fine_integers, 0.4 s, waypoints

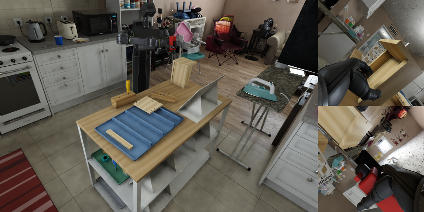R 639 113 1204, 82 58 4, -58 82 -5, 31, tips 13 -3 105, 21 44 100, 4 38 100, -12 40 99, -24 48 90. L 433 260 910, 71 -70 0, -70 -71 0, 44, tips 13 -11 105, 17 -67 105, 4 -67 105, -10 -68 102, -23 -70 91. Base. Camera 2029 -510 1646, -77 29 -57, 30 95 7
63889,11343,120360,-5031,14590,4521,3141,1314,-271,10549,2133,4444,9987,383,3815,9992,-1209,3979,9883,-2372,4786,8952,43325,26018,90995,17642,-7213,17664,4375,1260,-1110,10451,1728,-6741,10536,375,-6749,10533,-1030,-6807,10220,-2265,-7022,9126,0,0,0

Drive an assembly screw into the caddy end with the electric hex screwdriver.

54453,20743,125016,-7167,14020,6706,1659,967,2284,10781,1633,3156,9276,461,3145,9477,-854,3157,9324,-2025,4152,8651,43846,25535,91030,17645,-7227,17668,4382,1259,-1100,10449,1728,-6736,10538,373,-6743,10537,-1032,-6799,10222,-2264,-7027,9123,-4,-3,-1
